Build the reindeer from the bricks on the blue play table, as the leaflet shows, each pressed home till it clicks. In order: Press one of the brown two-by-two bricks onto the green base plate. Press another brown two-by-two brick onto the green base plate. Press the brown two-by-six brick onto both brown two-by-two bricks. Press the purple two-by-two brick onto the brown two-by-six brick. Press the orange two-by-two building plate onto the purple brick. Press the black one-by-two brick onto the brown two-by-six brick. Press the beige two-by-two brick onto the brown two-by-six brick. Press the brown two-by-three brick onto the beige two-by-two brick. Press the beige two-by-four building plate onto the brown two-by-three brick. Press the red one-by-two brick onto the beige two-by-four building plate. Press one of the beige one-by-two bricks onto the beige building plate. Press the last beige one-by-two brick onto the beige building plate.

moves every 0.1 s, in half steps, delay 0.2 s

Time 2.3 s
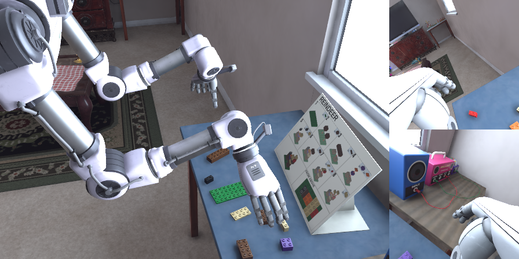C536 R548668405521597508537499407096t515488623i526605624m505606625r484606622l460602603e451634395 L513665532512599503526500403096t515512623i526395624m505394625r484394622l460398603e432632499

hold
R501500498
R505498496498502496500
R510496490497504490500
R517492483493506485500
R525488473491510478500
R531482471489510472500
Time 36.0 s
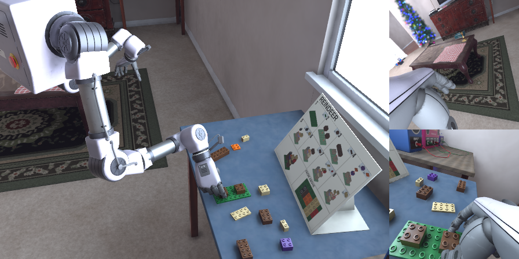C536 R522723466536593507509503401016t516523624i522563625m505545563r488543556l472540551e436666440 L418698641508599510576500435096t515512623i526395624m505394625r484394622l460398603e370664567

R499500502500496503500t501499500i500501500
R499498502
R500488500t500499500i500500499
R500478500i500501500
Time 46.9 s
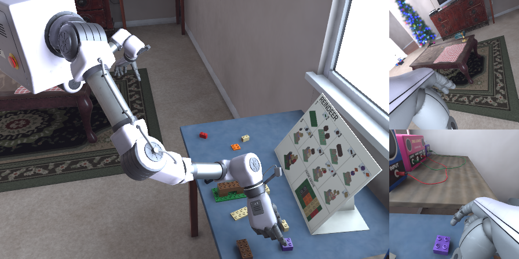C536 R562714416550586502492507401043t515507625i524586626m505544574r489540566l473538559e468641417 L418698641508599510576500435096t515512623i526395624m505394625r484394622l460398603e370664567

hold
R510506497i500499500
R519512491t500503500i500496500
R522524491
R519532491i500496500
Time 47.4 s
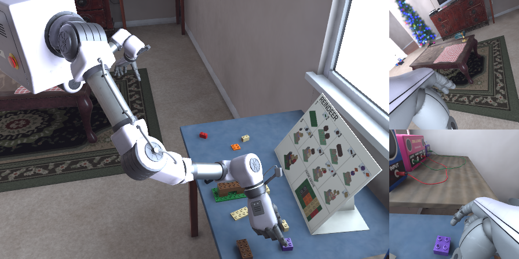C536 R564714416550587502492507401043t515507625i524585626m505544574r489540566l473538559e469642419 L418698641508599510576500435096t515512623i526395624m505394625r484394622l460398603e370664567

R511536495500498500500t500503500i500495500
R503530500i500495500
R500522500t500503500i500495500
R500514500t499503500i499495500
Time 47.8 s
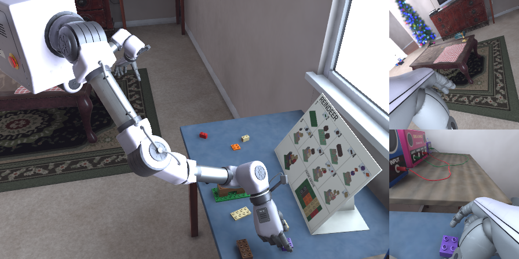C536 R567721414550587502493507401037t515510624i523579626m505544574r489540566l473538559e470647427 L418698641508599510576500435096t515512623i526395624m505394625r484394622l460398603e370664567

R500508500t499503500i499494500
Rt500504500i500494500
Rt500504500i499494500
Rt500504500i499494500
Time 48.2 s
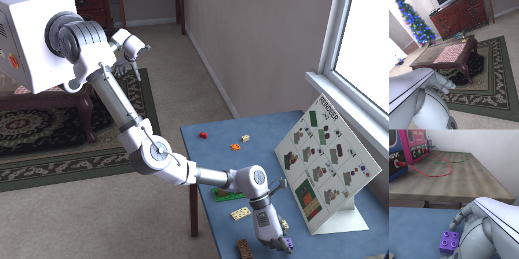C536 R567724414550587502493507400030t515514625i523573626m505544574r489540566l473538559e470649429 L418698641508599510576500435096t515512623i526395624m505394625r484394622l460398603e370664567

Rt500505500i499494500
Rt500505500i499494500
Rt500505500i499494500
Rt500505500i499494500
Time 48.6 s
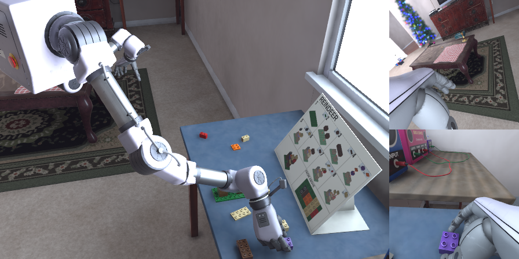C536 R567724414550587502493507400021t515519625i522566626m505544574r489540566l473538559e470649429 L418698641508599510576500435096t515512623i526395624m505394625r484394622l460398603e370664567

Rt500505499i499494498
R500498500t501515497i499486494m500500497r500500498l500500498
R500492500t502524494i498478490r500500497
R500484500t503526493i498477490m500500497l500500497
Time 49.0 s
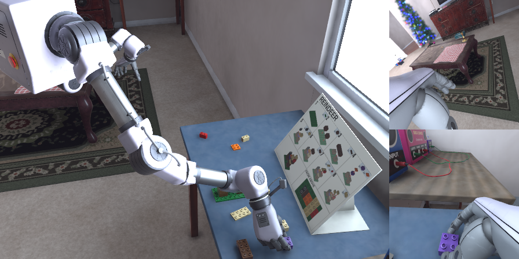C536 R567724414550587502493507400018t514520625i522562626m505544574r489540566l473538559e470649429 L418698641508599510576500435096t515512623i526395624m505394625r484394622l460398603e370664567

R498476506t504526492i498477490m500500497r500500497
R494470515t506526493m500500497r500500497l500500498
R483468537500496500500i498476490m500500497l500500498
R471470560500494500500m500500497r500500497l500500498
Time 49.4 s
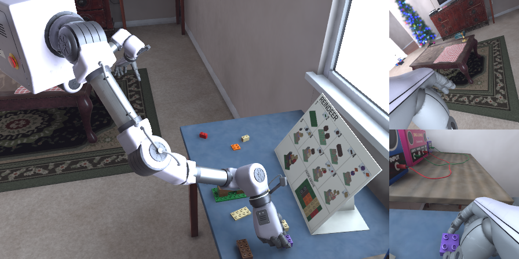C536 R567720415550586502493507400016t512522624i522562625m505544570r489540562l473538556e470646424 L418698641508599510576500435096t515512623i526395624m505394625r484394622l460398603e370664567

R458472581500492500500
R451474593502492501500m500500497r500501497l500501498
R446476597502492501500
R443480595502492501500m500500497r500501498l500501498
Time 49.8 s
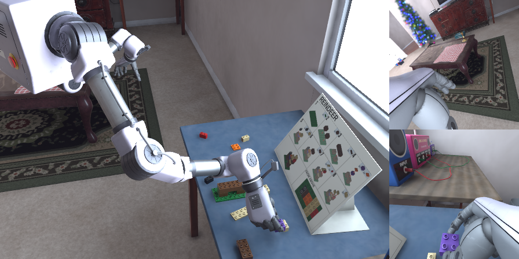C536 R560713429550586504497507400016t513522624i522561626m505544567r489540559l473538554e465646420 L418698641508599510576500435096t515512623i526395624m505394625r484394622l460398603e370664567

R441482591
R437484593502496501500
R434488590t506526493m500501499r500501499l500501499
R431492584
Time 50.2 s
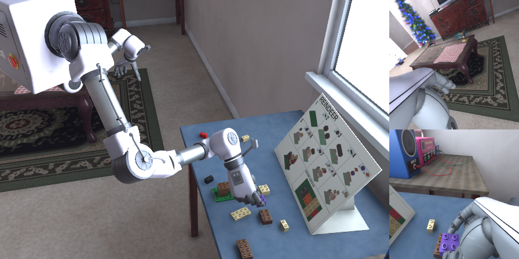C536 R547708449549587507501507400016t513522624i522561626m505544564r488541557l473539552e456654425 L418698641508599510576500435096t515512623i526395624m505394625r484394622l460398603e370664567

R436500570501502498500
R445506554501504498500
R465516531502504501500
R485520514
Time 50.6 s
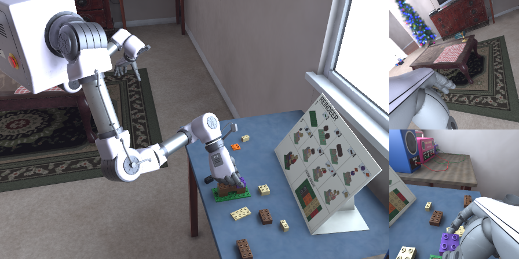C536 R531707467550586507501508400016t513522624i522562626m505545563r488542556l472540551e444664438 L418698641508599510576500435096t515512623i526395624m505394625r484394622l460398603e370664567

R498514503
hold
Rt507526493r500501500l500501499
R500500500
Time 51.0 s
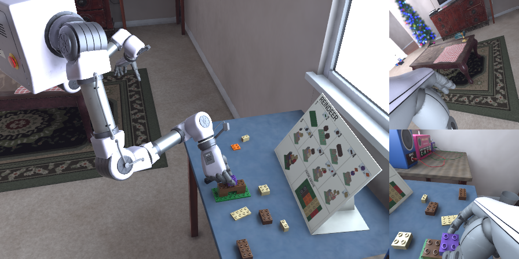C536 R529710468549587507500509400016t513522624i522562626m505545563r488542556l472540551e442665440 L418698641508599510576500435096t515512623i526395624m505394625r484394622l460398603e370664567

R500500500497500500500
R504502505488502506500
R507504510481502513500
R508504513481500513500
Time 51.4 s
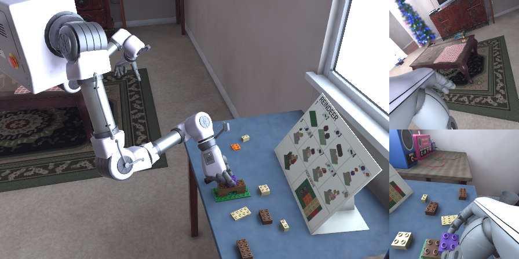C536 R529710468549587506500507400017t515522624i522562626m505545563r488543556l472541550e443666443 L418698641508599510576500435096t515512623i526395624m505394625r484394622l460398603e370664567

R505502506487500508500
R500502497494500505500
R496502492499500502500
R496500492502500497500
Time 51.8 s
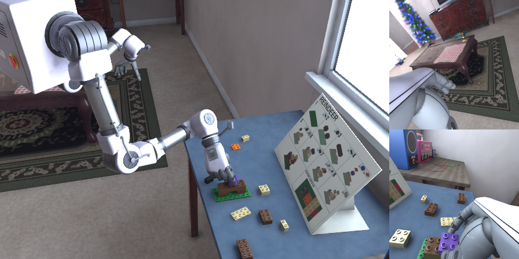C536 R530711469541591495499495400017t516522624i522562626m505545563r488543556l472541550e445667450 L418698641508599510576500435096t515512623i526395624m505394625r484394622l460398603e370664567

R496502495506500495500
R495504496513500492500t503526492
R495504496517500490500
R496504495514500491500
